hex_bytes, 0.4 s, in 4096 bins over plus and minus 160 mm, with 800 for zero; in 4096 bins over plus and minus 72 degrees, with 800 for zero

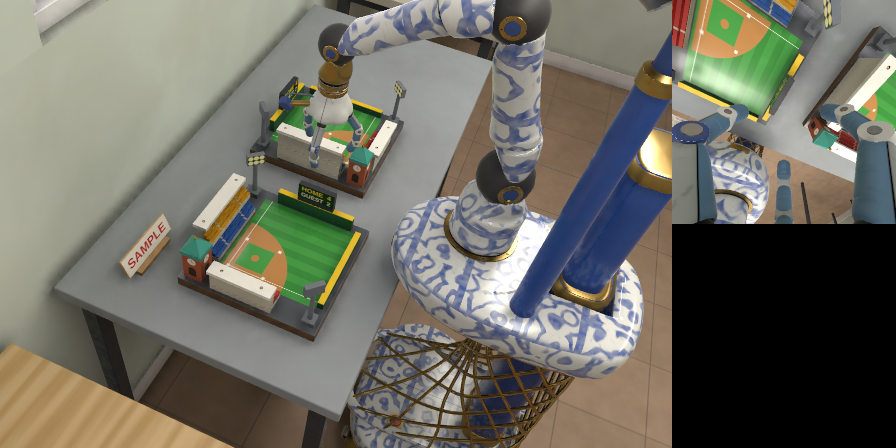R 78 875 998, 1 100 2, 39 -2 92, 91, tips 0 -53 147, 47 27 147, -47 27 147. Base. Camera 1934, 9 74 66, 99 -12 0

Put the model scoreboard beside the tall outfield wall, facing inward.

7EE8066D482180A8064408007ED803800800800800800800800800800
